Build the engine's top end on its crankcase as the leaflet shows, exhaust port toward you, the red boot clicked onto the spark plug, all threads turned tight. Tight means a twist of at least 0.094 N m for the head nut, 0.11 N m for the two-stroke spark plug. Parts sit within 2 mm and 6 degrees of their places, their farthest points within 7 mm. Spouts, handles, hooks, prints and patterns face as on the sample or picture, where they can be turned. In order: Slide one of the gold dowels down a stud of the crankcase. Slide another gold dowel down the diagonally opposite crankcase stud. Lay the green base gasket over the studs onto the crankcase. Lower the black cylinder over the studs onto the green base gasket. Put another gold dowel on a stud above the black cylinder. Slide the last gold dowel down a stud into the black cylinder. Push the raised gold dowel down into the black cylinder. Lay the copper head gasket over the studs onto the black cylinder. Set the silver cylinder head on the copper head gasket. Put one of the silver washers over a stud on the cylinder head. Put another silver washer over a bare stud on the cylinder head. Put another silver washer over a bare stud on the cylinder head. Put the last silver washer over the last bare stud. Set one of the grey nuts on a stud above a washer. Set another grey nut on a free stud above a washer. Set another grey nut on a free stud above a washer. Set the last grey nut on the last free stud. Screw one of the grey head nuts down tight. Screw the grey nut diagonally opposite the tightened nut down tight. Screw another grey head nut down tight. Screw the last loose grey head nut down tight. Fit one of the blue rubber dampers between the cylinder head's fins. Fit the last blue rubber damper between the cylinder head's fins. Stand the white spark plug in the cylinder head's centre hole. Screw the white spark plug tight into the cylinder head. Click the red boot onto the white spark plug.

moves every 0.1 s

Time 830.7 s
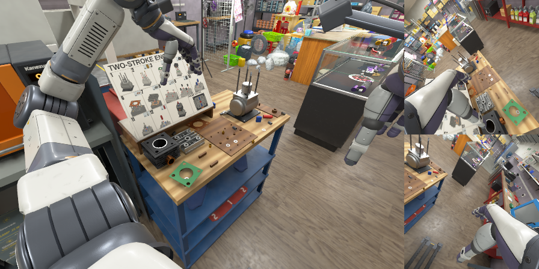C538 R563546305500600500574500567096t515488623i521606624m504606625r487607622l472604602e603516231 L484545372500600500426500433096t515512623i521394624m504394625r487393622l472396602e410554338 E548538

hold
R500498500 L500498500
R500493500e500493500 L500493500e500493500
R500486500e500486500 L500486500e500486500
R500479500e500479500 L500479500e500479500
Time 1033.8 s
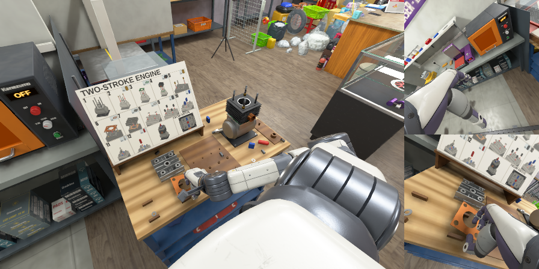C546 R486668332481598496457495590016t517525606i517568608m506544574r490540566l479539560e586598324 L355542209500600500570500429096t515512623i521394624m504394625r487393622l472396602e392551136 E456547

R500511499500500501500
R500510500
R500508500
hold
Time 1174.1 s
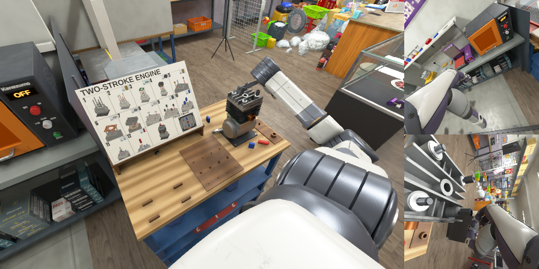C547 R574610412564577502499498600002t518534606i519557608m506545563r490542556l478542551e592594321 L355542209500600500570500429096t515512623i521394624m504394625r487393622l472396602e392551136 E456547

R463464510502488471500
R461472508503489471500
R460479506504489472500
R457489503505489472500
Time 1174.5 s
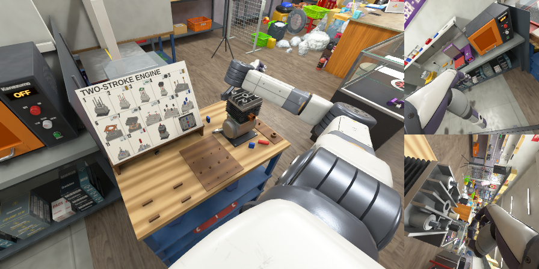C546 R560598416587547516483497599002t518534606i519557608m506545563r490542556l478542551e588580333 L355542209500600500570500429096t515512623i521394624m504394625r487393622l472396602e392551136 E456547

R455498501506489472500
R453505500507489472500
R455507499508490473500
R461508499508491476500
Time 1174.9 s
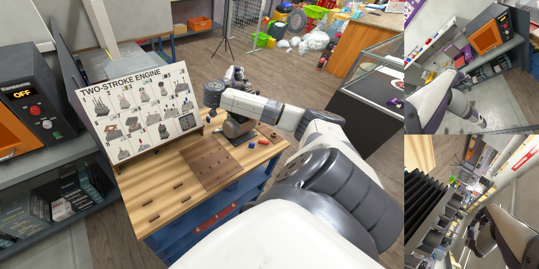C547 R543598416594511531469496595002t518534606i519557608m506545563r490542556l478542551e577587338 L355542209500600500570500429096t515512623i521394624m504394625r487393622l472396602e392551136 E456547

R468508499507492481500
R477510499505494486500
R485513499503496491500
R493514499502498495500
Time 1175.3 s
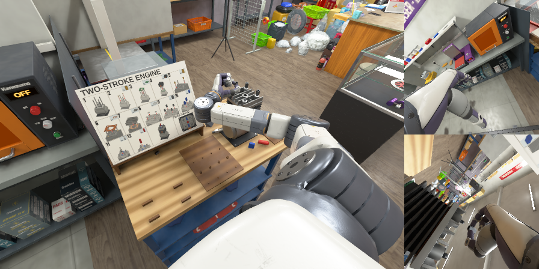C546 R534601416592493538461496592002t518534606i519557608m506545563r490542556l478542551e571593338 L355542209500600500570500429096t515512623i521394624m504394625r487393622l472396602e392551136 E456547

R497512500t500507497i501491494r499501500
R500507500
hold
hold
R500500500
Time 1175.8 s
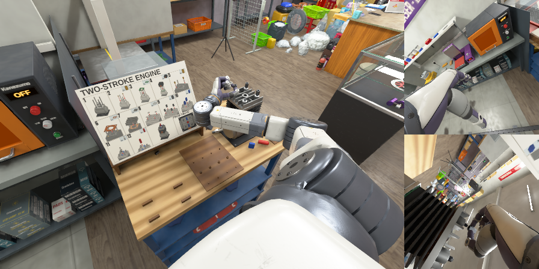C546 R534603416592492539461496592002t518534606i518557608m506545563r490543556l478542551e571594338 L355542209500600500570500429096t515512623i521394624m504394625r487393622l472396602e392551136 E456547

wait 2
R500500500499500500500
R500501501498500500500
R500502501497500500500
R500503501496500500500
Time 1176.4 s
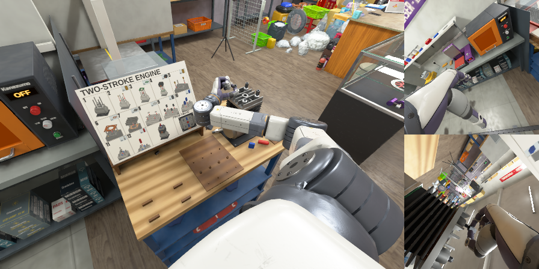C546 R534604416592492539461498592002t518534606i518557608m506545563r490543556l478542551e570594338 L355542209500600500570500429096t515512623i521394624m504394625r487393622l472396602e392551136 E456547

R500504500
R500505500
R500507500
R500507500
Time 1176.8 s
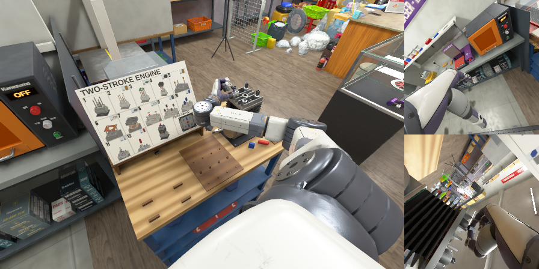C546 R534606416592493539461500592002t518534606i518557608m506545563r490543556l478542551e570595337 L355542209500600500570500429096t515512623i521394624m504394625r487393622l472396602e392551136 E456547

R500506500
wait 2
Rt500505498i501494496
Rt500501499i500498499
Rt500499500i500501500
Rt500496500i499503500
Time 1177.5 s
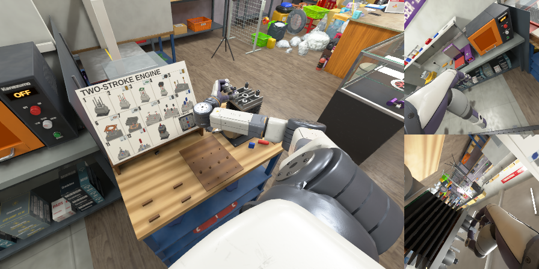C546 R534607416592493539461500592003t518533606i518558609m506545563r490543556l478542551e570595337 L355542209500600500570500429096t515512623i521394624m504394625r487393622l472396602e392551137 E456547

Rt500494501i499506499m500500501
Rt500491501i499510499m500499505r500500503l500500503
Rt500497500i499507500m500500506r500500504l501498505
Ri500503500m500500506r501496505l500499503
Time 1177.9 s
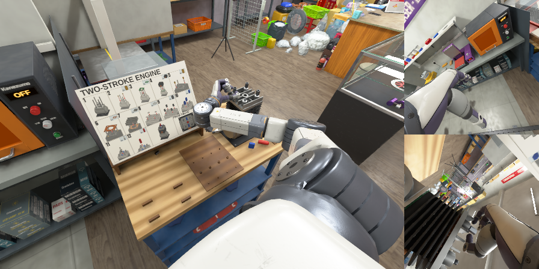C547 R534607416592493539461501592015t517526607i517567608m506544568r490542560l478541555e570595337 L355542209500600500570500429096t515512623i521394624m504394625r487393622l472396602e392551136 E456547

Rm500500506r500498505l501498504
Rr500500503
Rm500500503r500501503l501499503
Rr500500502
Rl500500501
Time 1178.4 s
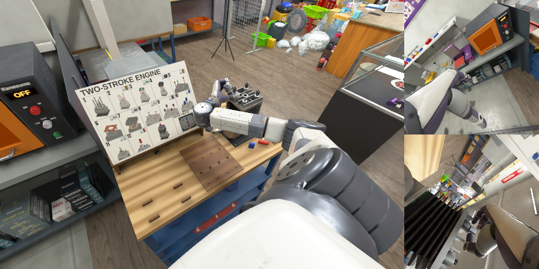C546 R534607416592493539461500592013t518527606i518567608m506544574r490541565l479539559e570596337 L355542209500600500570500429096t515512623i521394624m504394625r487393622l472396602e392551136 E456547

Rr500499501l500500501
hold
Rr500500501
R498499499
R495496498
R491493496
R488490495
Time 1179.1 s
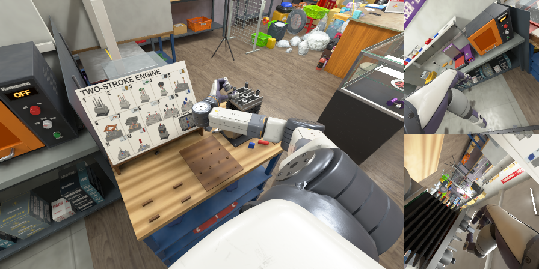C547 R532606415592493539461500592013t518527606i518567608m506544574r490540566l479539560e569596337 L355542209500600500570500429096t515512623i521394624m504394625r487393622l472396602e392551136 E456547

R488490495
R490492496
R494496498
hold
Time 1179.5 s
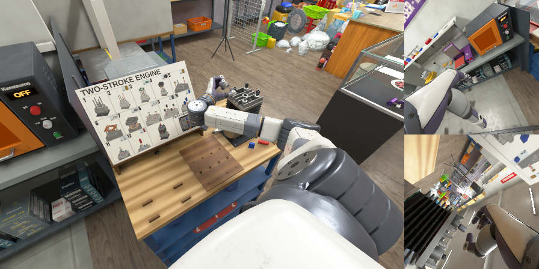C546 R529603414592493539461500592013t518527606i518567608m506544574r490540566l479539560e567596338 L355542209500600500570500429096t515512623i521394624m504394625r487393622l472396602e392551136 E456547

R500500500
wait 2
Ri500500501
Rt508505504i499512507m499500509r500500502
Rt532519503i501537510m498513535r499501521l501498506
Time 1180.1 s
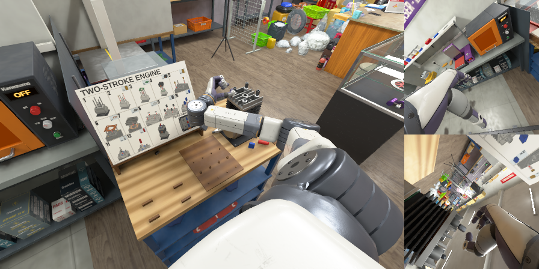C546 R528603414592493539461500592014t519528608i517570611m506544576r490540567l479539560e567596338 L355542209500600500570500429096t515512623i521394624m504394625r487393622l472396602e392551136 E456547

Rt546537494i510564495m498558550r495532550l495511534
Rt541550478i515561480m500600523r490583542l481549543
Rt518544476i511535480m501596487r489599507l470582514
Rt504535478i508514486m502551476r492570480l474568490
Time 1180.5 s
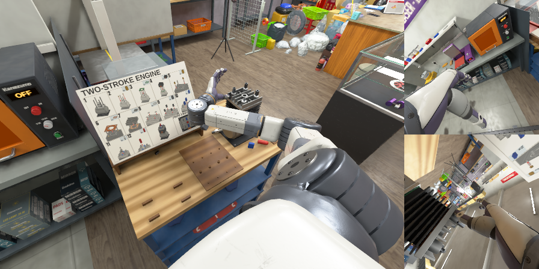C546 R529601414592493539461501592067t571562605i530641599m505647609r479629611l454603600e567596341 L355542210500600501570501429096t515512623i521394624m504394625r487393622l472396602e392551139 E456547

Ri505506493m501519482r497532477l491534481
Rt495528480r499511488l499511488
Rt496524483
R494510510t492527482
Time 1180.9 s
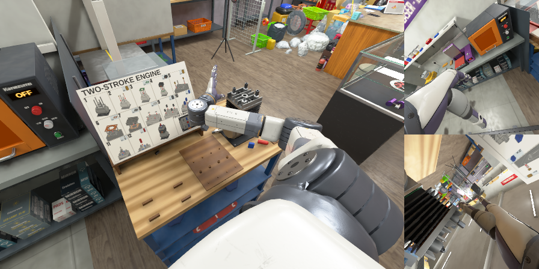C546 R528602414591493540460503592052t571584590i535646593m506657598r477647594l450623582e568596339 L355542209500600500570500429096t515512623i521394624m504394625r487393622l472396602e392551138 E456547

R497507507t495513490
R497503497501499503500t499502498
R495504487500498506500t502498501
R488511480499495511500t502497502
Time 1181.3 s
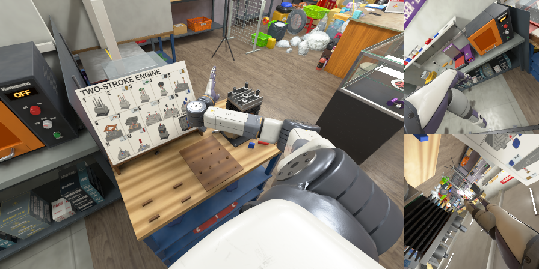C546 R527604412591498541459500591047t568589586i535646593m506657598r477648593l450623581e567597338 L355542209500600500570500429096t515512623i521394624m504394625r487393622l472396602e392551137 E456547

R481520476498493516500e505507492
R475529470496490521500e506509489
R473531465495489524500
R472533461495488525500
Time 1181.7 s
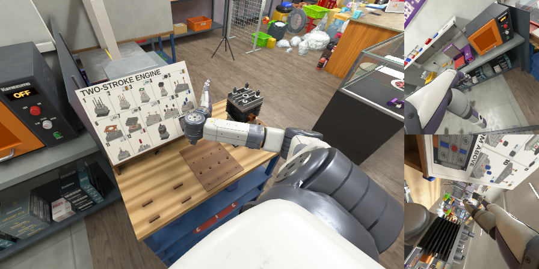C547 R517616400582525552448492585049t569588587i535646593m506657598r477648593l450623581e569601333 L355542209500600500570500429096t515512623i521394624m504394625r487393622l472396602e392551136 E456547

R471533460494488525500
R470534462494489525500
R470535465493489525500
R471536466492489524500e510512482
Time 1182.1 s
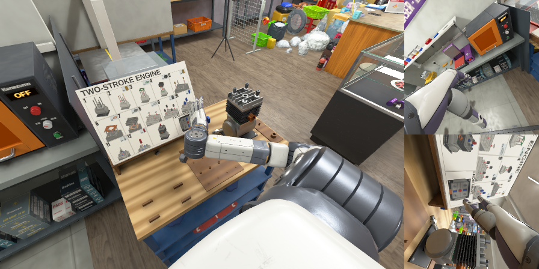C547 R505631386560553560441480578049t569588587i535646593m506657598r477648593l450623581e572607326 L355543209500600500570500429096t515512623i521394624m504394625r487393622l472396602e392551136 E456547

R471536466492488524500e511509482
R471536465492488524500
R471536465491488524500
R471537466490488524500
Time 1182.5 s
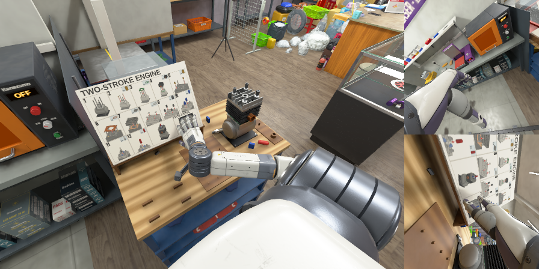C546 R493645373530574560437469571049t569588587i535646593m506657598r477648593l450623581e576611319 L355542209500600500570500429096t515512623i521394624m504394625r487393622l472396602e392551136 E456547

R472537467490488524500
R472538467490488524500
R472538467489488523500e507508481
R472537470489489522500e503508483
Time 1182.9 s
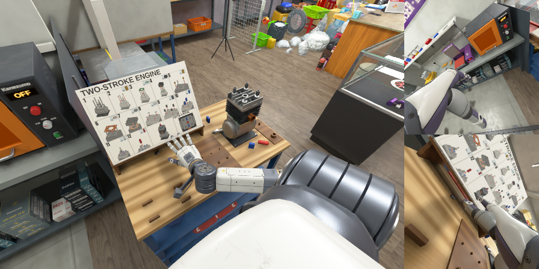C546 R481660360497586551437459566049t569588587i535646593m506657598r477648593l450623581e580614310 L355542209500600500570500429096t515512623i521394624m504394625r487393622l472396602e392551136 E456547

R472536473489489521500
R475532477490490519500
R478528483492492515500
R481522494494495510500
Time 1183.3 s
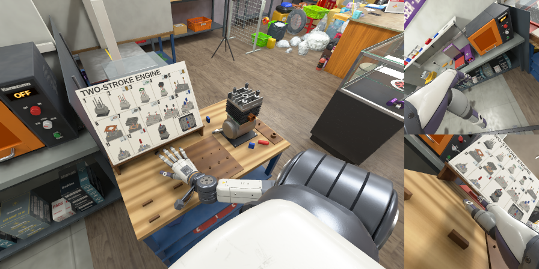C546 R470672351471588538440453564049t569588587i535646593m506657598r477648593l450623581e579619304 L355542209500600500570500429096t515512623i521394624m504394625r487393622l472396602e392551136 E456547

R483518502496497506500
R487512507
R491508507
hold
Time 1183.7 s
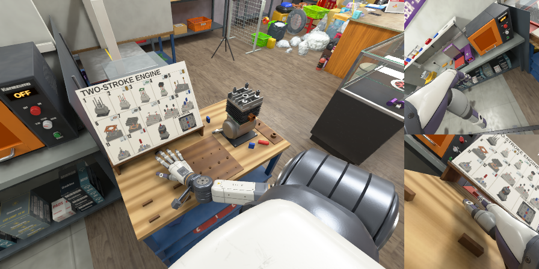C547 R466676353468588535440452564049t569588587i535646593m506657598r477648593l450623581e574622302 L355542209500600500570500429096t515512623i521394624m504394625r487393622l472396602e392551136 E456547

hold
hold
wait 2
Rt502499498i495500501m499499502r505497504l504500502
hold
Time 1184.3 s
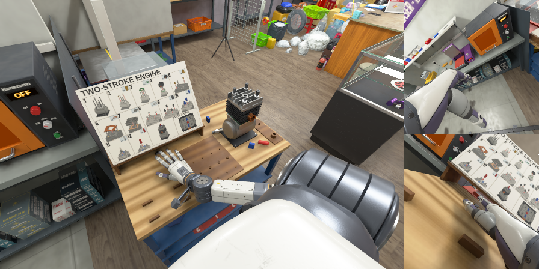C547 R466676353468588535440452564049t569588586i533646593m506657598r479647594l451624582e574622302 L355542209500600500570500429096t515512623i521394624m504394625r487393622l472396602e392551136 E456547

Rt502499498i495500500m499500500l504499502
Rt502498498i496501499m499502497l504499503
Ri497500500m499502497l504499502
Rt501498499i499498502m500502497l504500501
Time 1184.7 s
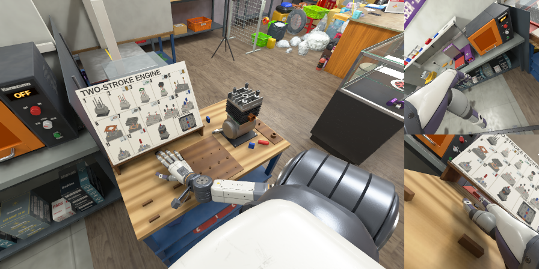C546 R466676353468588535440452564050t571586583i527647593m504656599r482645597l457623585e574622302 L355542209500600500570500429096t515512623i521394624m504394625r487393622l472396602e392551136 E456547

Rt501498499i500499501l503501499
Rt501498499i500498502m500502497l502500500
Rt501497499l501500500
hold
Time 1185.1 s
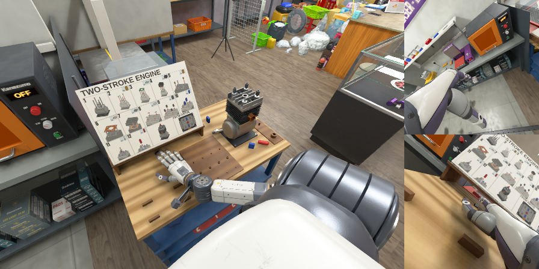C546 R466676353468588535440452564051t572584582i527644596m504656600r482645597l460623585e574622302 L355542209500600500570500429096t515512623i521394624m504394625r487393622l472396602e392551136 E456547

Rt500498499
Rt498499498
Rt498500498
R498501502t497501499
R496502505t497502499
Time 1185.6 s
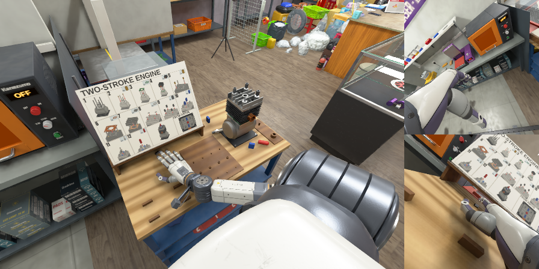C546 R466676353468588535440452564053t570582580i527644596m504656600r482645597l460623585e573622303 L355542209500600500570500429096t515512623i521394624m504394625r487393622l472396602e392551136 E456547

R492504508
R490505510500500501500
R489504511e488503507
R489502512
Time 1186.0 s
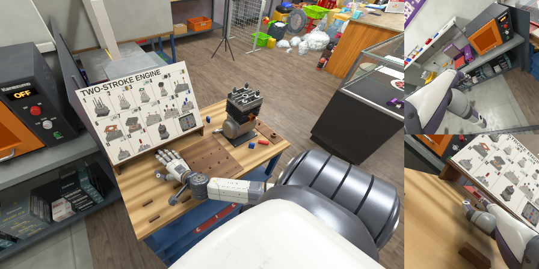C546 R462678357467588535441452564051t568584580i527644596m504656600r482645597l460623585e569624304 L355542209500600500570500429096t515512623i521394624m504394625r487393622l472396602e392551136 E456547

R490501512t497501499
R489501512
R489500512t496501499
R488500512t497501499
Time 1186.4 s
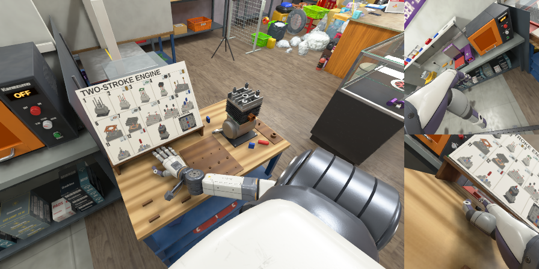C546 R458678362467588535441452564050t565585578i527644596m504656600r482645597l460623585e565624307 L355542209500600500570500429096t515512623i521394624m504394625r487393622l472396602e392551136 E456547

R488499512t497501499
R489500512t497501499
R490500511
R492500510t498501499
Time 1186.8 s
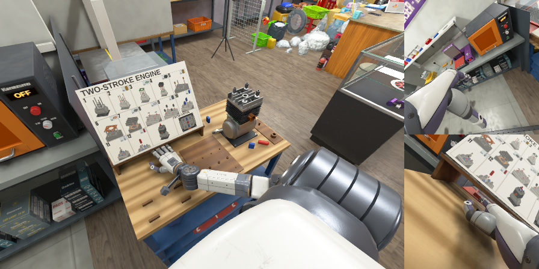C547 R454678366467588535441452564049t561586577i527644596m504656600r482645597l460623585e560625310 L355542209500600500570500429096t515512623i521394624m504394625r487393622l472396602e392551136 E456547

R494500507
Rt498500499
hold
Rt499500499
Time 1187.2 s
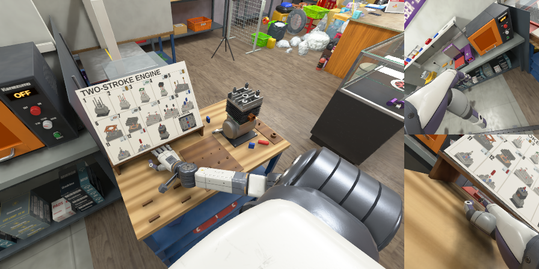C546 R452678368467588535441452564048t559586576i527644596m504656599r482645597l460623585e558625311 L355542209500600500570500429096t515512623i521394624m504394625r487393622l472396602e392551136 E456547

Rt499501499
Rt503503504i506492508m501496505r496491509l493492507
Rt510501511i505485514m501489512r497484515l494487511
Ri503484514m501490510r499482515l496487511
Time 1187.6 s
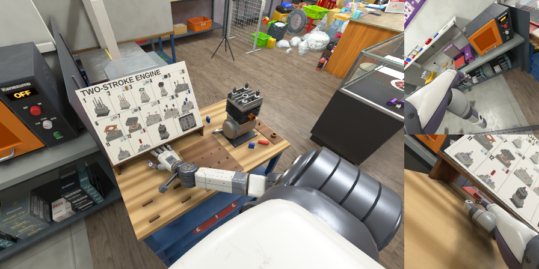C546 R452678368467588535441452564036t567589584i532633607m505647610r479633608l454613594e558625311 L355542209500600500570500429096t515512623i521394624m504394625r487393622l472396602e392551136 E456547

Ri499483512m501492506l502486510
Ri499491506m500494504r501490506l501494504
Ri499494503m500495503l502494503
Rm500494503
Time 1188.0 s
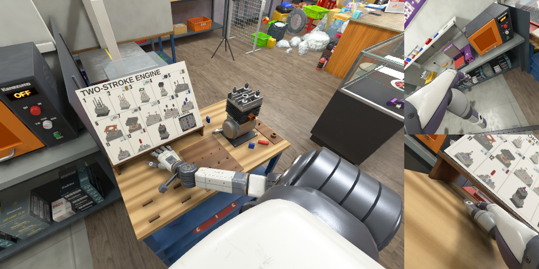C546 R452678368467588535441452564024t569588587i530620615m505634620r480621616l456603600e558625311 L355542209500600500570500429096t515512623i521394624m504394625r487393622l472396602e392551136 E456547

Rm500493503
Rm500512490
Rt499501499i500499501m500514489r500498501
Rt497502499i500496502m500510492r500497502l500497501
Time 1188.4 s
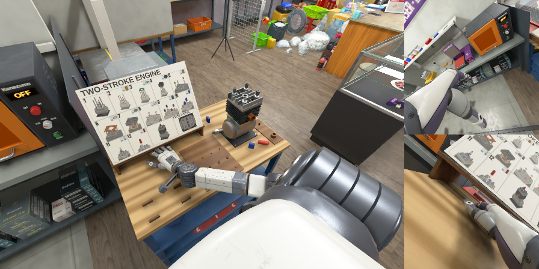C546 R452678368467587535441452564026t568588586i530619616m505638617r480620617l457602601e558625311 L355542209500600500570500429096t515512623i521394624m504394625r487393622l472396602e392551136 E456547

Rt496503499m500502497r500496502
Rt495503499i500497501l501497502
Rt495503499i499497501m500502497r501497501l501496502
R500500500t496502499i499496502r501497501
Rt497502499i499496502r501496501
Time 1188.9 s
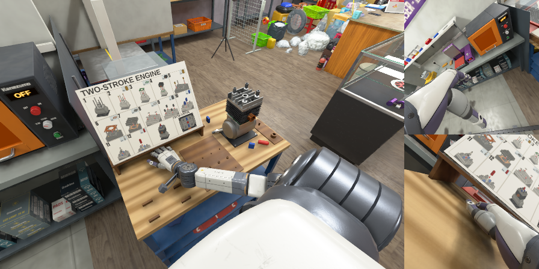C546 R452678368467587536441451564019t562592585i530615617m505637618r481617619l458597603e558625311 L355542209500600500570500429096t515512623i521394624m504394625r487393622l472396602e392551136 E456547

Ri500496502r500496502l501498501
Rr500495502l501497501
hold
Rl500498501
Rt508494502i501507497m500494503r499506497l497508497
Ri501508496m500494503r499508497
